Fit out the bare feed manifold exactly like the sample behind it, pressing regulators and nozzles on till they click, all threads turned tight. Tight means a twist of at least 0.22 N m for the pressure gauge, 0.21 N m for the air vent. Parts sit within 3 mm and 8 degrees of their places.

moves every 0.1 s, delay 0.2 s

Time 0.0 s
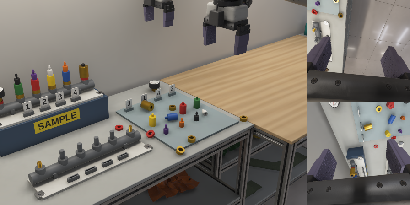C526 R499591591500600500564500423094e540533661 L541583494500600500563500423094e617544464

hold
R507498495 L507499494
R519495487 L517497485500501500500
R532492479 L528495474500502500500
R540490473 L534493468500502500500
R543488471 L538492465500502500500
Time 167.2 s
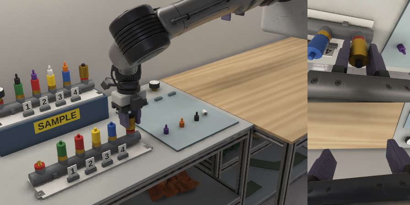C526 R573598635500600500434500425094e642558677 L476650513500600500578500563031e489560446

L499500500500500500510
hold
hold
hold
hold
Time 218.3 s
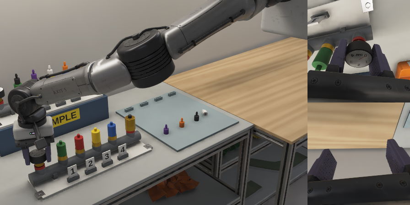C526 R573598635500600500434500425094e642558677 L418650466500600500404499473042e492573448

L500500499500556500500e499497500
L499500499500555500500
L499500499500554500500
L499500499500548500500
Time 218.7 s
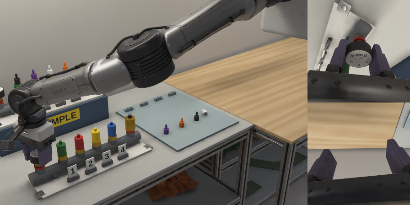C526 R573598635500600500434500425094e642558677 L418650466500600500420500560042e492572448

L499500499500539500500
L499500499500522500500
hold
hold
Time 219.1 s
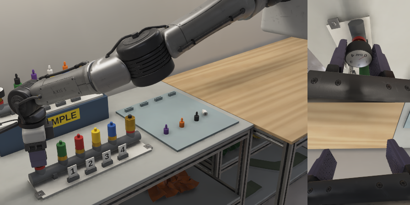C526 R573598635500600500434500425094e642558677 L418650466500600501476499597042e491572448

L499500500500500500500
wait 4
L499500499500499500511
hold
hold
L499500500500500500500
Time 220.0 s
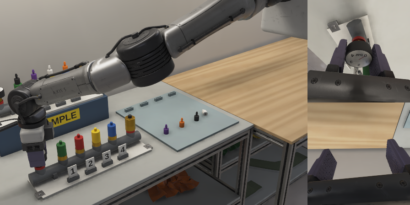C526 R573598635500600500434500425094e642558677 L418650466500600501483499598043e491572448

hold
L501500501
L501500500500491500500
L500500500500474500500
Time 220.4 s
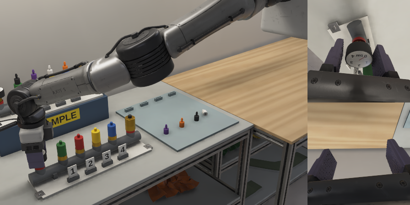C526 R573598635500600500434500425094e642558677 L418650466500600501483499599054e491572448

L499500500500458500500
L500500500500449500500
L500500500500447500500
L500500500500446500500
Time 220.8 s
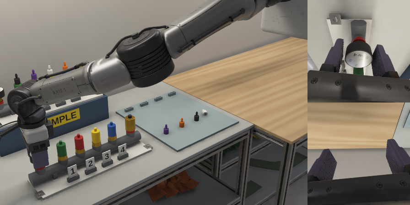C526 R573598635500600500434500425094e642558677 L418650466500600500443499582054e491573448

L500501500500446500500
L500500500500445500500
L500500500500445499500
L500500500500446500500e498500501
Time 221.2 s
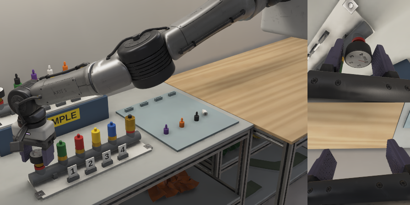C526 R573598635500600500434500425094e642558677 L418651466499600500402499518054e492573448

L500500500500446500500
L500499500500446500500
L500500500500445500500
L500500500500446500500
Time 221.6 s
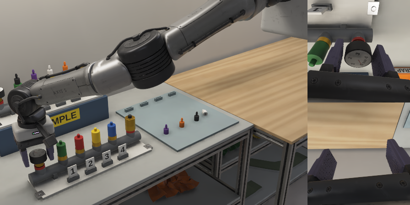C526 R573598635500600500434500425094e642558677 L418650466500600500418500443054e492573448

L500500500500446500500
L500500500500445500500
L500500500500445500500e500499500
L500500500500446500500
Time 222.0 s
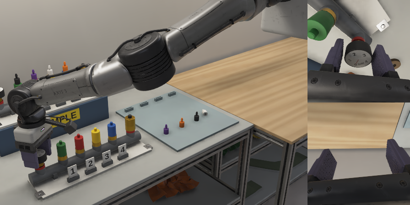C526 R573598635500600500434500425094e642558677 L418650466500600499483499401054e492574448

L500500500500446500500
L500500500500446500500
L500500500500446500500
L500500500500445500500
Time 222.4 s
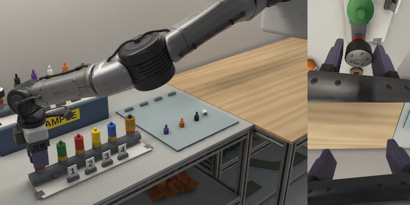C526 R573598635500600500434500425094e642558677 L418650466500600500558499418054e492575448

L500500500500446500500
L501501500500446500500e500499499
L500500500500449500500
L500499500500455501500
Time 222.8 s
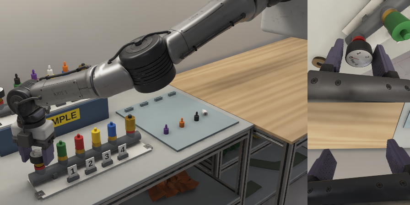C526 R573598635500600500434500425094e642558677 L418650466501600500599499483054e492576449

L500500500500467500500
L500501500500484500500
hold
L500499500500500500500
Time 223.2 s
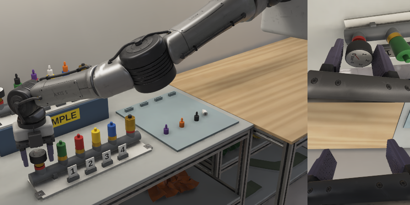C526 R573598635500600500434500425094e642558677 L418651466501600500592499539054e493576448

hold
L500500500
L500500501500500500460
L500500501500500500460
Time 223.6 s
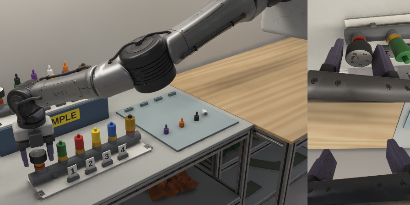C526 R573598635500600500434500425094e642558677 L418650466500600500592500540054e493576448

L500500500500500500460
hold
hold
L500500500500500500460
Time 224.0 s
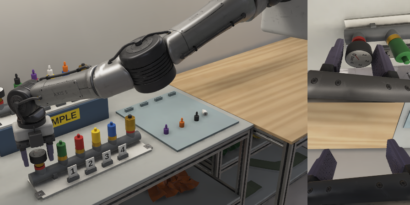C526 R573598635500600500434500425094e642558677 L418650466500600500592500540048e493576448

L499500500500500501490
L499500500500500501490
L499500500500508500490
L500500500500525500500
L500500500500540501500
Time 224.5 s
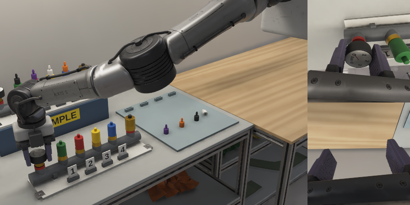C526 R573598635500600500434500425094e642558677 L418650466501600500592499540043e493576448

L500500500500548501500
L500500500500551500500
L499500500500552500500
L500500500500552500500
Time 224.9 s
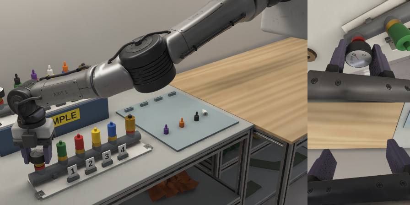C526 R573598635500600500434500425094e642558677 L418651466501600500600499492043e493576448

L500500500500552500500
L500500500500552500500
L500500500500552500500
L500500500500552500500e499494499
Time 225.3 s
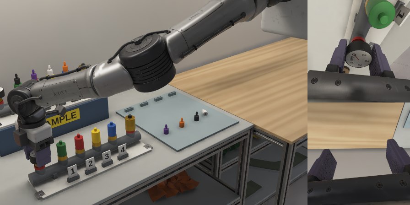C526 R573598635500600500434500425094e642558677 L418651466500600500567499426043e492575448

L500500500500552500500
L500500500500552500500
L500500500500552500500
L500500499500552500500
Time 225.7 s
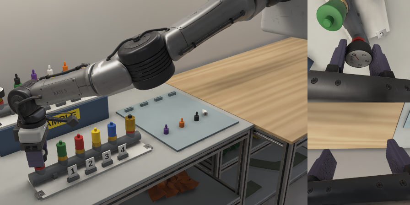C526 R573598635500600500434500425094e642558677 L418651466500600499498499400043e492574448

L500500499500552500500
L500500499500552500500
L500500500500552500500
L500500500500552500500
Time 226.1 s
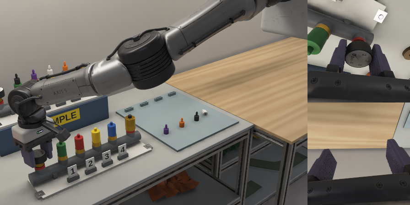C526 R573598635500600500434500425094e642558677 L418651466500600500437499422043e492574448

L500500499500551500500
L500500499500548500500
L500500499500542500500
L500500499500534500500
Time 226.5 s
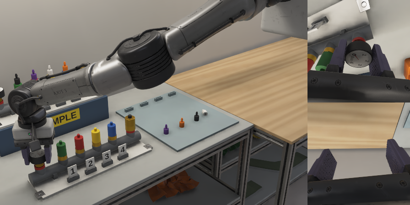C526 R573598635500600500434500425094e642558677 L418651466500600500400500495043e492574448

L500500499500524500500
L500500499500517500500
L500500499500514500500
L500500499500514500500
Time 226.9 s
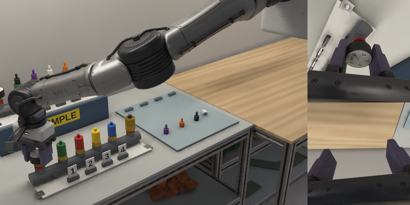C526 R573598635500600500434500425094e642558677 L418651466500600500410500544043e492573448

L500500499500514500500
L500500499500514500500
L500500499500514500500
L500500499500515500500
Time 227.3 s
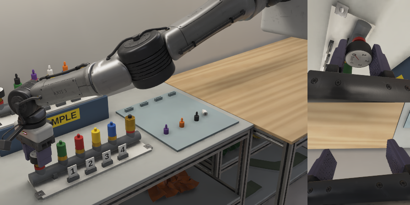C526 R573598635500600500434500425094e642558677 L418651466500600500422500562043e492573448

L500500499500515500500
L500500499500514500500
L500500499500511500500
L500500499500508500500
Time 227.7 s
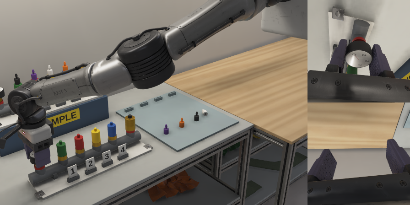C526 R573598635500600500434500425094e642558677 L418651466500600500435500576043e492573448

L500500499500498500500
hold
L500500499500496500500
hold
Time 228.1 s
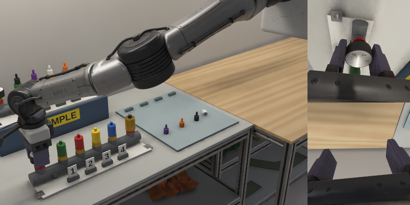C526 R573598635500600500434500425094e642558677 L418651466500600500441500581043e492574448

hold
L500500500500497500513
hold
hold
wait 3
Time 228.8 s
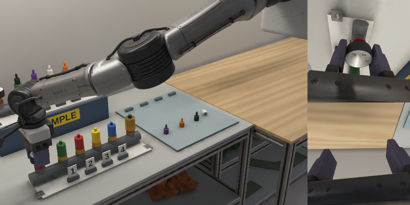C526 R573598635500600500434500425094e642558677 L418651466500600500440500580043e492574448

hold
L500500500
L501492500
L502479501
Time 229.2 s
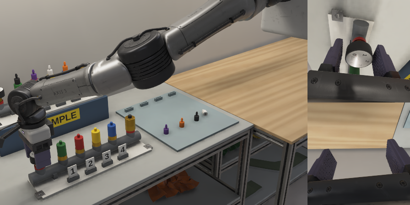C526 R573598635500600500434500425094e642558677 L418651466500600500439500579056e492574448

L509469507500499500500
L522468517500497500500
L535475526500495500500
L542483531500494499500
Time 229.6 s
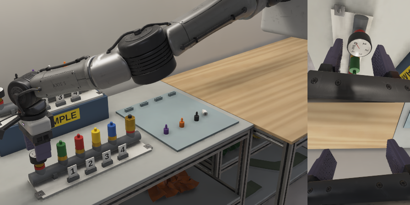C526 R573598635500600500434500425094e642558677 L420643467500600500438500578056e493568444

L544488533501494499500
L545491533501493500500
L545494533500493500500
L546497533500494499500
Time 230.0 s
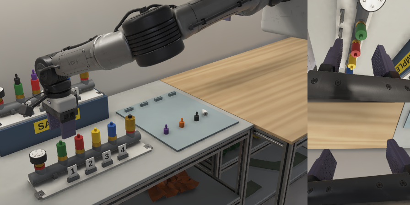C526 R573598635500600500434500425094e642558677 L436635479500600500432500573056e496555435

L545499534501494499500
L545499533501493499500
L545500533500493499500
L544501533500494500500
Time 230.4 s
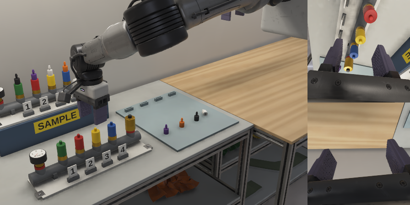C526 R573598635500600500434500425094e642558677 L454633493499600500425500566056e497551433

L544503534500494500500
L544503533500494500500
L544504533501494499500
L544505532501494499500
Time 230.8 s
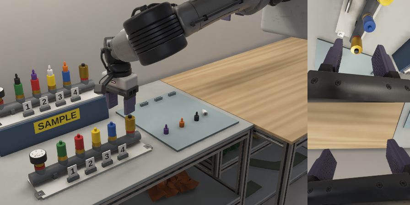C526 R573598635500600500434500425094e642558677 L473633507499600500419500559056e497557435

L544507532500493500500
L544507533500493500500
L544508533500494500500
L543510532500494499500
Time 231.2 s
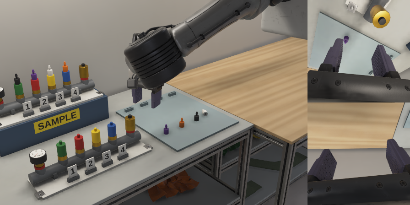C526 R573598635500600500434500425094e642558677 L489635519500600500415500552056e497572441

L543512531500494499500
L543513532500494500500
L542515531500494500500
L539517529500494500500
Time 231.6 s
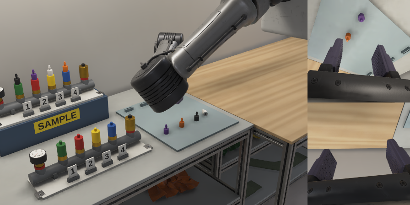C526 R573598635500600500434500425094e642558677 L510639534500600500410500543056e499592453

L534520524500495500500
L527521519500496500500
L518520513
L510518507500499500500
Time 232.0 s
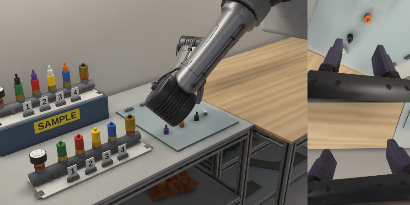C526 R573598635500600500434500425094e642558677 L526646546500600500406500535056e507608467

L504513503
hold
L500502500
hold
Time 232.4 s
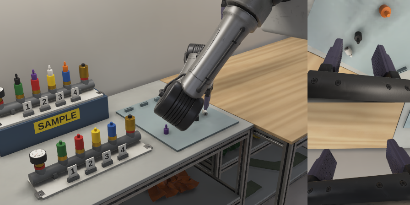C526 R573598635500600500434500425094e642558677 L532654550500600500406500533056e511613471

hold
L500509500500501500477
L500519500500502499500
L501524500
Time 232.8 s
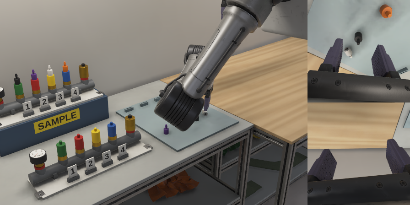C526 R573598635500600500434500425094e642558677 L532654550500600500406500533056e511613471

L500522500
L500518500
L500513500
L500507500
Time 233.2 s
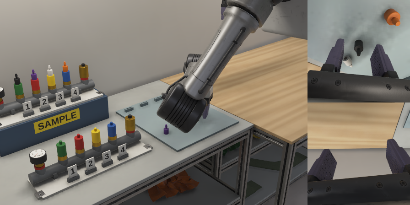C526 R573598635500600500434500425094e642558677 L532663550501600500406501535047e513614471

hold
hold
L500500500
L500500500500500500467
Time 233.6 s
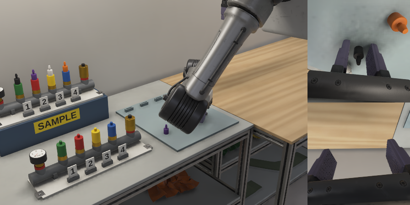C526 R573598635500600500434500425094e642558677 L532667550501600500406500535033e514615471

hold
hold
hold
hold
hold
